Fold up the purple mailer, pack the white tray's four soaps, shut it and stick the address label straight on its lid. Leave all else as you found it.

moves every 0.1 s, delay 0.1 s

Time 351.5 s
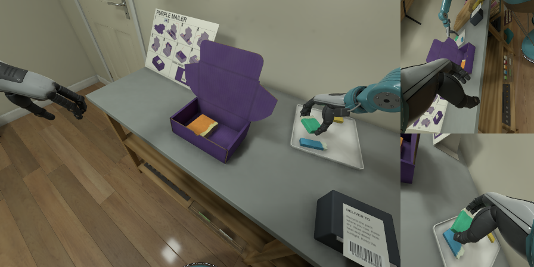C549 R591596344501600500487500599063t515509624i521586625m504586625e632540259 L419568324497597523401500486050t515485624i521421626m504420625e374556257 E500549

R461485463499483500500e505494487
R460486468499483501500e503495493
R457489475499482501500
R454493483499481500500
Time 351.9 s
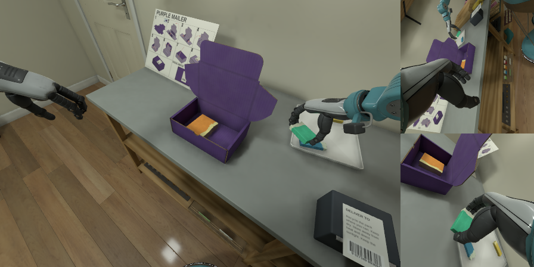C549 R575590330501600500463500593063t515509624i521586625m504586625e634538253 L419568324497597523401500486050t515485624i521421626m504420625e374556257 E500549

R451495489500481500500
R450497494500482501500
R451498501499483501500
R451499508499485500500e477492539
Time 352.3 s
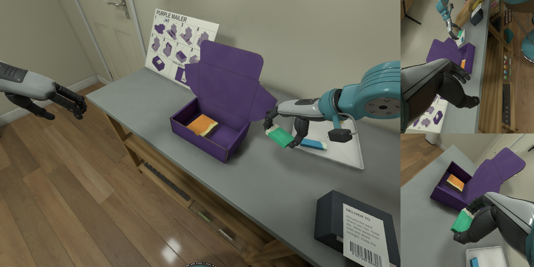C549 R555588325501600500440500580063t515509624i521586625m504586625e630537262 L419568324497597523401500486050t515485624i521421626m504420625e374556257 E500549

R452500516500488500500
R454500524500491500500
R455500530500493501500
R455500532501494501500
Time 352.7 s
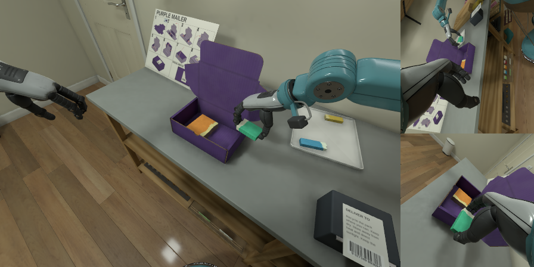C549 R535588333501600499428501569063t515509624i521586625m504586625e618534280 L419568324497597523401500486050t515485624i521421626m504420625e374556257 E500549

R455500533501495501500
R455501533501495500500e455500530
R456501534501495500500e452500527
R456500534501495500500
